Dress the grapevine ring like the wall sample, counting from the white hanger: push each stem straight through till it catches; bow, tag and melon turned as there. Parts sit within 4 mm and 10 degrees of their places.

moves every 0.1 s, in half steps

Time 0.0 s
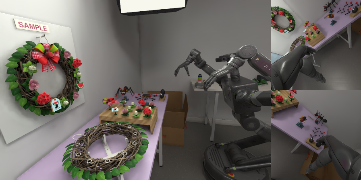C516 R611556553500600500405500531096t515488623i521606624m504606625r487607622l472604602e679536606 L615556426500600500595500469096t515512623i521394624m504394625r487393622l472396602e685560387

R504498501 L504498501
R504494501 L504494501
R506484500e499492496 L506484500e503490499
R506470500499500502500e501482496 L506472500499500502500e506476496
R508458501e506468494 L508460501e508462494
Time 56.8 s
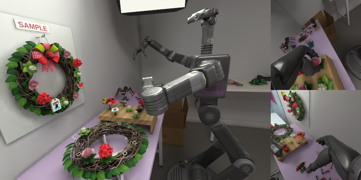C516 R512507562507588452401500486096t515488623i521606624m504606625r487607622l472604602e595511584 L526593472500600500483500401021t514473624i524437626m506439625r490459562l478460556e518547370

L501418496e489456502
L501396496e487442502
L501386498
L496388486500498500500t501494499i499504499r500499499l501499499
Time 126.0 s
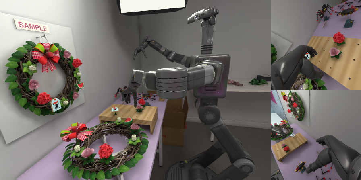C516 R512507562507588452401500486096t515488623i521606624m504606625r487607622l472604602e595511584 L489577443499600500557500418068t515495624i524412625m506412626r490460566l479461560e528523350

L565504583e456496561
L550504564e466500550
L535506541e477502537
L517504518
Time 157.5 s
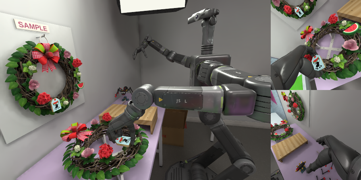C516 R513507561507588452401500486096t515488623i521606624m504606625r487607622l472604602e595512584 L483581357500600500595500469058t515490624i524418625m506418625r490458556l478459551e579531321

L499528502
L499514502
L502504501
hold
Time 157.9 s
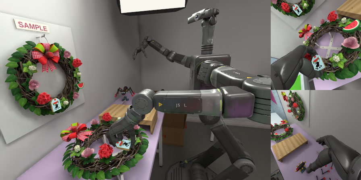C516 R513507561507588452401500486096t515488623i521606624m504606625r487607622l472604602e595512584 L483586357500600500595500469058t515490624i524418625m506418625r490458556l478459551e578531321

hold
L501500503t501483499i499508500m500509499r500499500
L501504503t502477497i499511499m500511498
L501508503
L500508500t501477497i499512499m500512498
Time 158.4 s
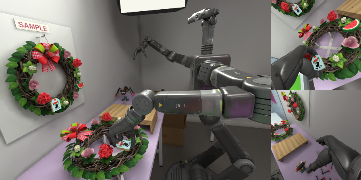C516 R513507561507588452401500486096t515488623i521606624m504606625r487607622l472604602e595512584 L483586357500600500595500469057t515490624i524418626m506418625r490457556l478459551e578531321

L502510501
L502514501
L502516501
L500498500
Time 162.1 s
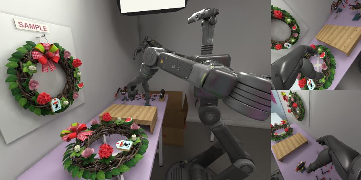C516 R513507561507588452401500486096t515488623i521606624m504606625r487607622l472604602e595512584 L504552395500600499575499434077t515499624i524408626m506408625r490460566l478461559e570528323

L522494541502506501500
L511496518
L504498506
hold
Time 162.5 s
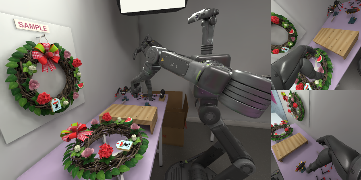C516 R513507561507588452401500486096t515488623i521606624m504606625r487607622l472604602e595512584 L507552401500600500573500432077t515499624i524408626m506408625r490460566l478461559e567527324

hold
hold
hold
hold
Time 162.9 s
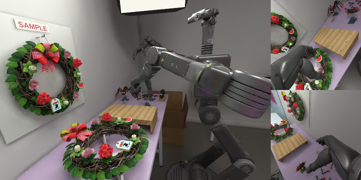C516 R513507561507588452401500486096t515488623i521606624m504606625r487607622l472604602e595512584 L507552400500600500573500432077t515499624i524408626m506408625r490460566l478461559e568528324

hold
hold
hold
hold
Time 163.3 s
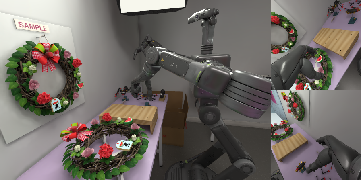C516 R513507561507588452401500486096t515488623i521606624m504606625r487607622l472604602e595512584 L507552400500600500573500432077t515499624i524408626m506408625r490460566l478461559e568528323

done
